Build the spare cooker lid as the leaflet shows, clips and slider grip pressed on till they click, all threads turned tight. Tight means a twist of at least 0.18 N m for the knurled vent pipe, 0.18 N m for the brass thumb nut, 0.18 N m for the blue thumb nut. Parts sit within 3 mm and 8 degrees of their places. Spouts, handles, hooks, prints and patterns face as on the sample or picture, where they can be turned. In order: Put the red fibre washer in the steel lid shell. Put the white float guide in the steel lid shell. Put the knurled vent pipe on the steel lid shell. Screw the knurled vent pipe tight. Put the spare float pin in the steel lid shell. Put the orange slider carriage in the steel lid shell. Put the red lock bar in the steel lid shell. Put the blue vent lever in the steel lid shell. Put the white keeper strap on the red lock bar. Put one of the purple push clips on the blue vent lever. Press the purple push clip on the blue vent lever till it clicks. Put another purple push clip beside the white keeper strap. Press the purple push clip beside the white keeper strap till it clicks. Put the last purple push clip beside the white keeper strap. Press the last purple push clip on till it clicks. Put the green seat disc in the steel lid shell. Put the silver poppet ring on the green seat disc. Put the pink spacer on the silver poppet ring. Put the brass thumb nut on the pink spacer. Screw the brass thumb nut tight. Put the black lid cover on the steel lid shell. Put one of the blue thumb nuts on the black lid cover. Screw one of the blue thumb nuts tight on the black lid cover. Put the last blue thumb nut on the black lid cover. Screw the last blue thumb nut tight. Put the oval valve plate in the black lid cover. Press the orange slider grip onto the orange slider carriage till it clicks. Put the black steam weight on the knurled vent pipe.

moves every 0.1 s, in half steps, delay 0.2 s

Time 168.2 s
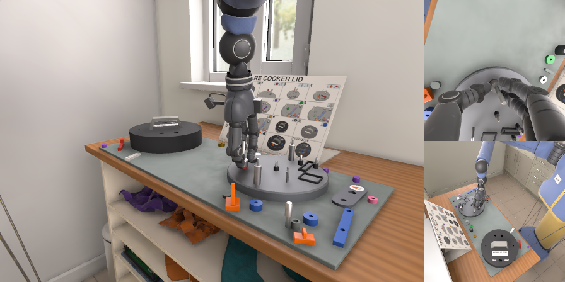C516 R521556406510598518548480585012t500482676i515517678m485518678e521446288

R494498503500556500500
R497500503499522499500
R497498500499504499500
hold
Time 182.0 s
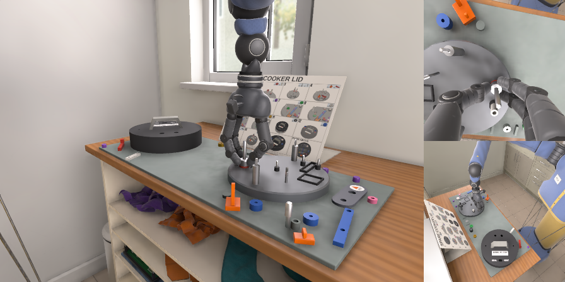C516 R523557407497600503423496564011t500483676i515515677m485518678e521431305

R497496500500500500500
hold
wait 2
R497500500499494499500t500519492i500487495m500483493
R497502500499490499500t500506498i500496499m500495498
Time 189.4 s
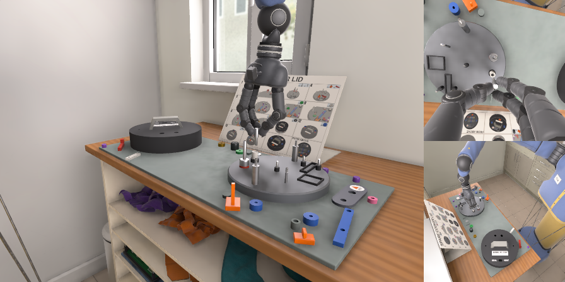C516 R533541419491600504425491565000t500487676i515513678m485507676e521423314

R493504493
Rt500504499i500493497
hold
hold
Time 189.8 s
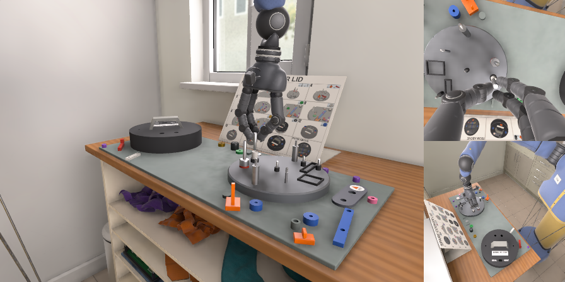C516 R532543417491600504425491565000t500487676i515513678m485507676e521425311

hold
R498498504
R500500508
R500500508
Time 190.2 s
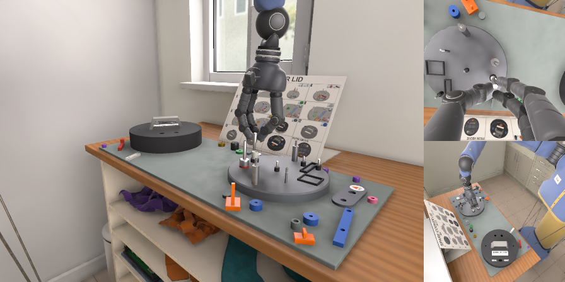C516 R532543417491600504425491565000t500487676i515513678m485507676e521425311

R498500504
R499500501
R497500500
R497502503
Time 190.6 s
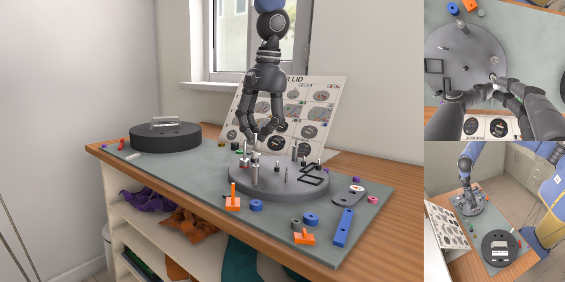C516 R532544418491600504425491565000t500487676i515513678m485507676e521425312

R497502503
R497504503
R497506500
R497506500
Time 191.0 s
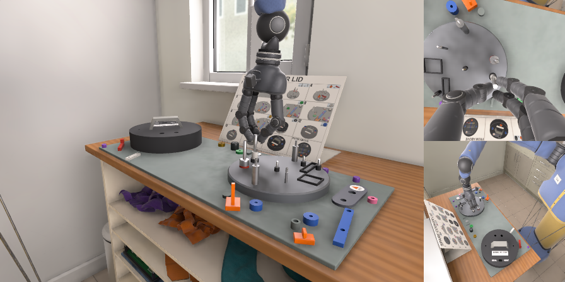C516 R532545418491600504425491565000t500487676i515513678m485507676e521426313

R497506500
R497506500
R497508500
R496508501
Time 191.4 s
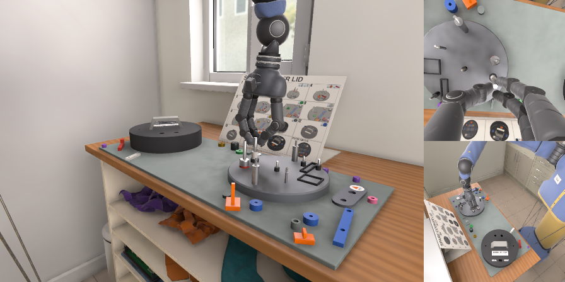C516 R532547418491600504425491565000t500487676i515513678m485507676e521427313

R496506501
R499506501
R499506501
R497504500
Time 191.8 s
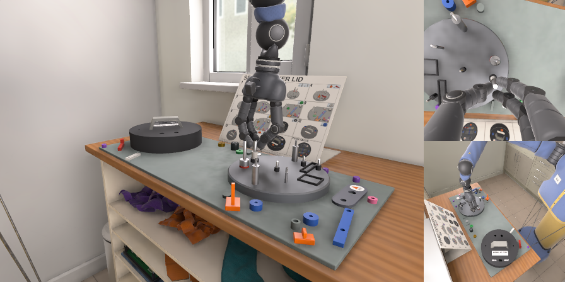C516 R532549418491600504425491565000t500487676i515513678m485507676e522428313

hold
hold
hold
Rt500502499i500496499
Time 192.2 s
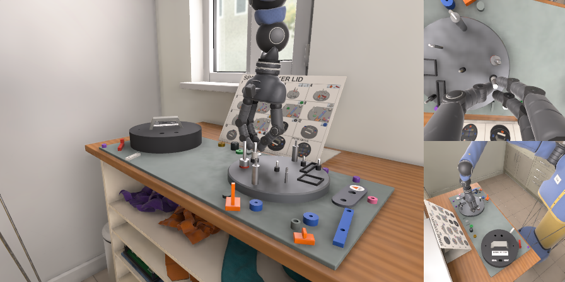C516 R532550418491600504425491565000t500487676i515513678m485507676e522429313

Rt500501500i500499500
Rt500499500i500501500m500502500
Rt500497500i500503500m500503500
Rt500496499i500504499m500505500
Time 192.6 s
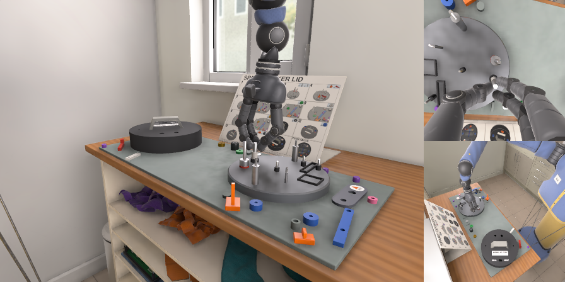C516 R532550418491600504425491565001t500487677i515513679m485507676e522429313

Rt500493500i500507500m500509501
Ri500505499m500509501
Ri500503500m500508502
hold
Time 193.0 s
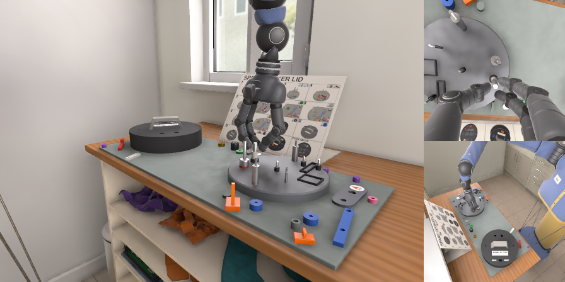C516 R532550418491600504425491565012t500481676i515519678m485513676e522429313

Rm500503501
hold
R496496501
R496486501e499494501
R497470500e496482498
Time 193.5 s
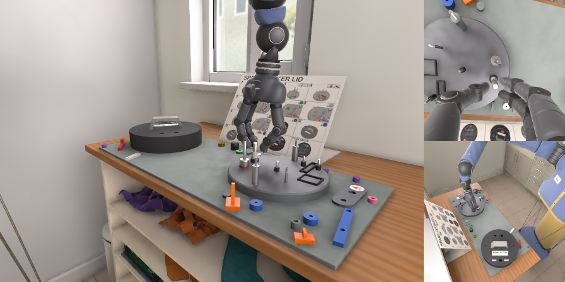C516 R532550418491600504425491565019t500479677i515520678m485520678e522429313

R496452493500508500500e493478484
R489440477500524500500e491478462
R480444453500544500500
R471466423501568499500
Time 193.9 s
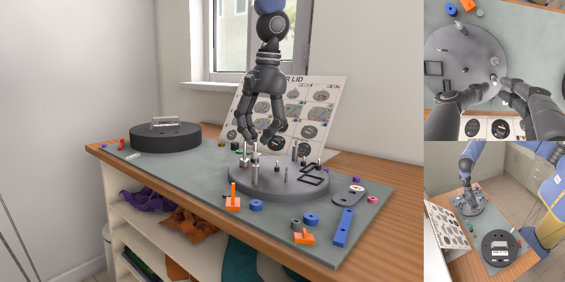C516 R532543417491600505428491569019t500479677i515520678m485520678e521425311

R463490403500586500500e485524382
R462504396500592500500e479526382
R460510397499592499500e475526386
R459514396499594499500e470530390
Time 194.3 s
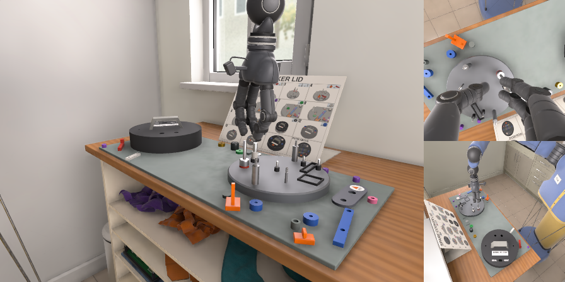C516 R526537399496600509473490596019t500479677i515520678m485520678e518426291

R459512396499594501500e467532396
R462514401499590501500e464510410
R466518411499580501500e465496431
R475522436497560500500e477506453
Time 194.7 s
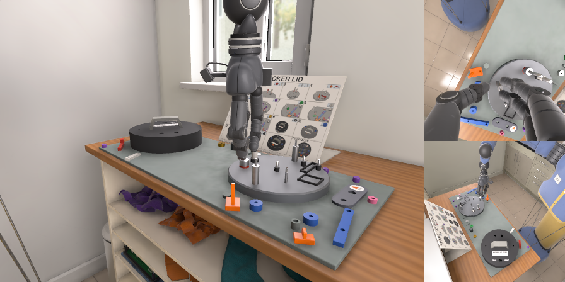C516 R518540377503600509541491591019t500479677i515520678m485520678e511431267

R484526463497536500500e489516471
R492522483499516501500e495516483
R496508496500506500500
hold
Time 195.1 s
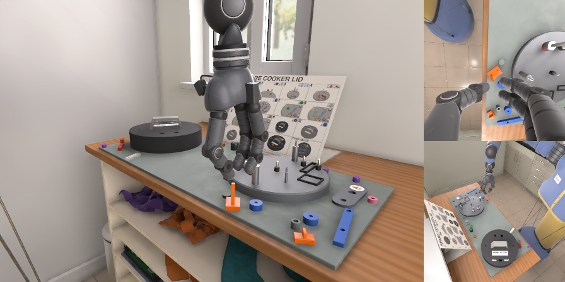C516 R513546364506600506572491568019t500479677i515520678m485520678e506432256

hold
R499500501
R499516501
R496534501
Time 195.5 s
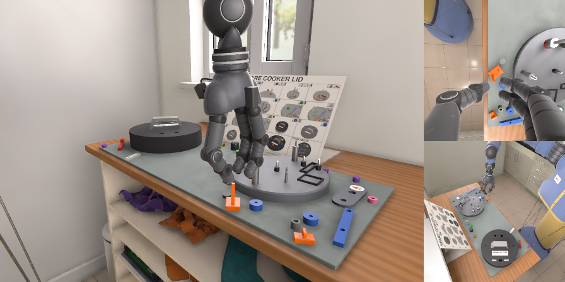C516 R513547364506600506573491567019t500479677i515520678m485520678e506433255

R496538501500502500500
R499528501
R497514500
R496502501
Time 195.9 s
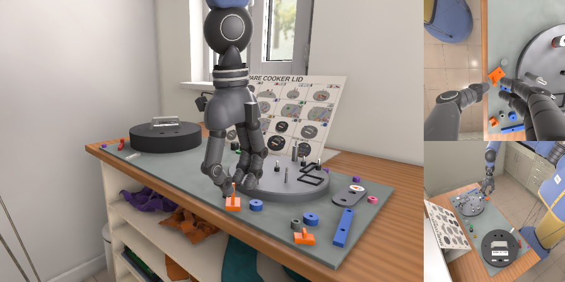C516 R513554364506600506574492567019t500479677i515520678m485520678e507436256

hold
hold
Rt500504500i500496500m500496500
Rt500505500i500495500m500495500
Rt500505500i500495500m500495500
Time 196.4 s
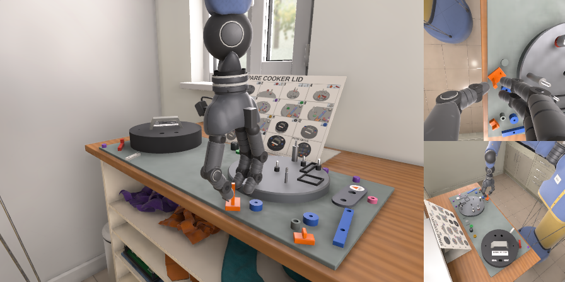C516 R513555364506600506574491567019t500479677i515520678m485520678e507437257

Rt500505500i500495500m500495500
Rt500505500i500495500m500495500
Rt500505500i500495500m500495500
Rt500505500i500495500m500495500
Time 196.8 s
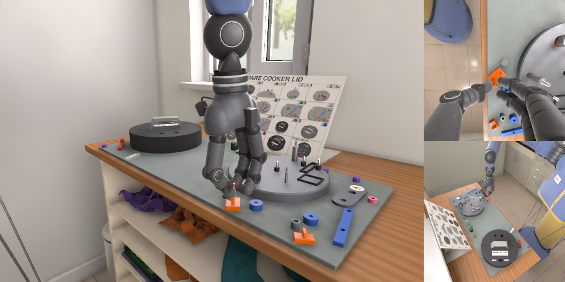C516 R513555364506600506574491567008t500484677i515515678m485515678e507437257

Rt500505500i500495500m500495500
Rt500502499i500498499m500499499
Rt500504497i500496497m500498498
Rt500507496i500494497m500497498
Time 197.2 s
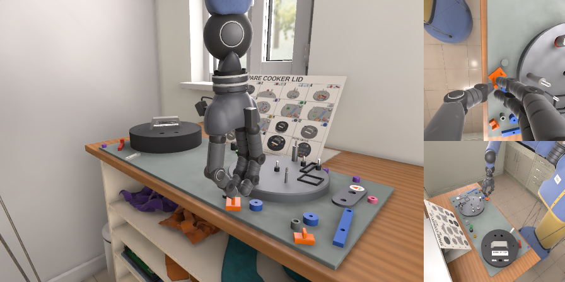C516 R513555364506600506574491567000t500489677i515511679m485509678e507437257

Ri500494497
R497494500i500493498m500497499
R497482500t500505498
R499464501e493484496
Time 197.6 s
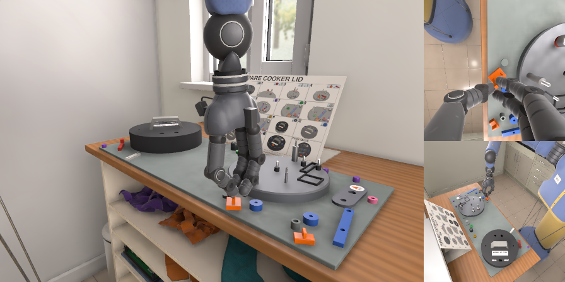C516 R513555364506600506574491567000t500491676i515511678m485506676e507437257

R504438504500494500500i500492497e489472491
R515422510500486500500e488466490
R552426523503466500500e490472493
R588442538506446500500e500484506
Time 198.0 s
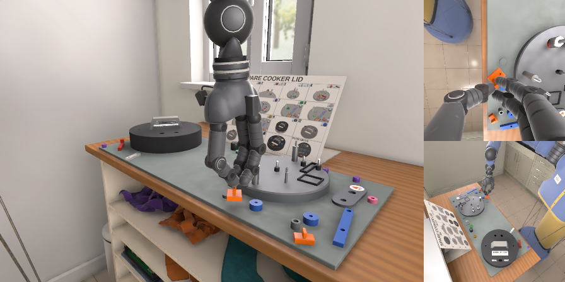C516 R514548364506600506573491568000t500491676i515511678m485506676e506433256

R610472547507438499500e511496523
R620498551508436500500e520500539
R620508551507436502500
R616510550507438502500
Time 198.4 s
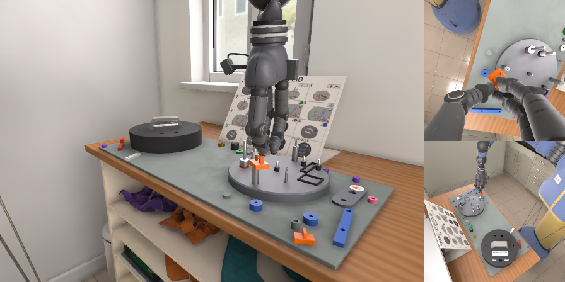C516 R531536371503599512545488588000t500491676i515511678m485506676e506429258

R599518544508444500500e529508566
R577526532507456499500e525508562
R545534518503474497500
R517536509
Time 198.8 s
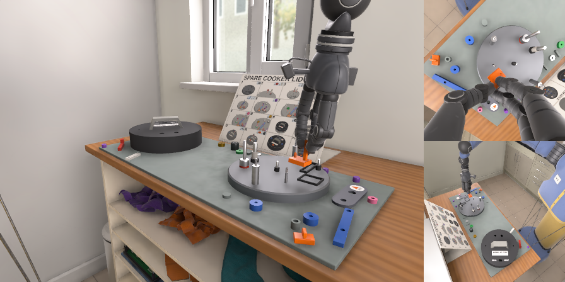C516 R556540381493598517502483599000t500491676i515511678m485506676e513429272

R500526503
R497512500501500499500
R497502500
R497500500
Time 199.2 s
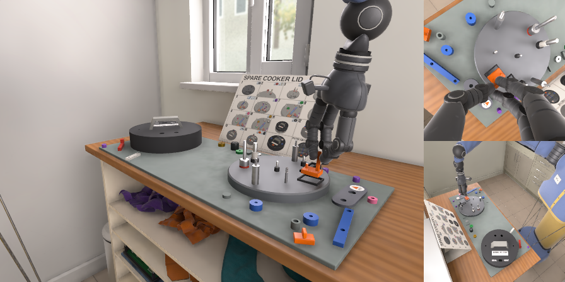C516 R562547384491598517491482598000t500491676i515511678m485506676e515431278

hold
hold
hold
R497498500499500501500
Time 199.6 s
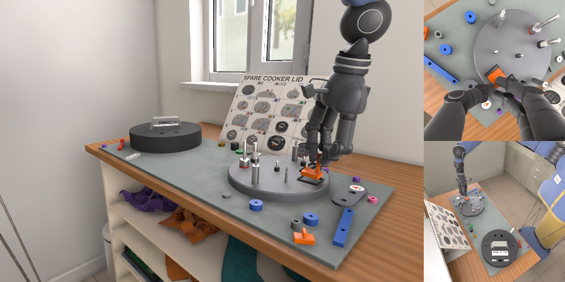C516 R562548384492598518490481598000t500491676i515511678m485506676e515432278

R496500498500502506500
R497502500501502507500
hold
R497500500
R497500500
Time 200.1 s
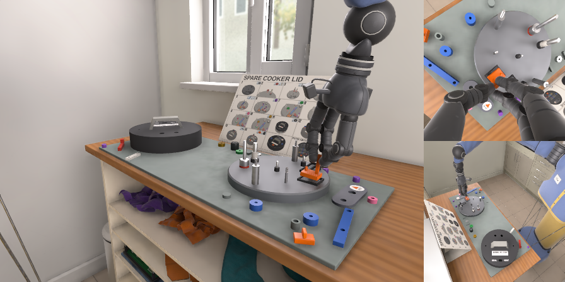C516 R562548384489598518492481598000t500491676i515511678m485506676e516433279

R497500500
R497500500
R497502500
R499500499
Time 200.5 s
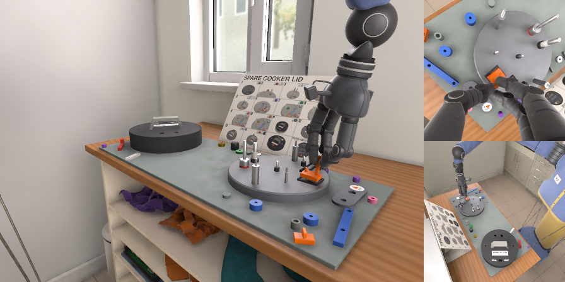C516 R562549383488598518492481598000t500491676i515511678m485506676e516433279

R499500501497500497500
R496502504493500493500
R493502504493500493500i500491496
R494498503
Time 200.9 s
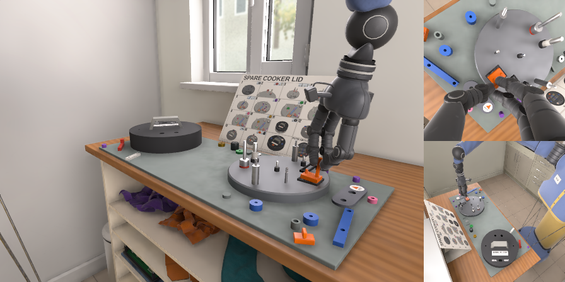C516 R562550383489598518492482598000t500491676i515511678m485506676e516433279

hold
hold
Rt500502499i500496498
Rt500499500i500500501m500499500
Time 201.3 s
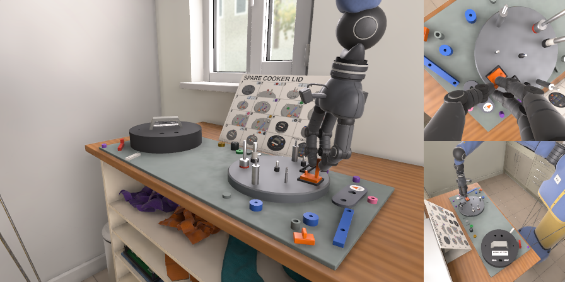C516 R562550383492599515491485598000t500491676i515510678m485506676e516433280

Rt500498500i500501500m500502500
Rt500497500i500503500m500504500
Rt500496500i500504499m500505500
Rm500505500
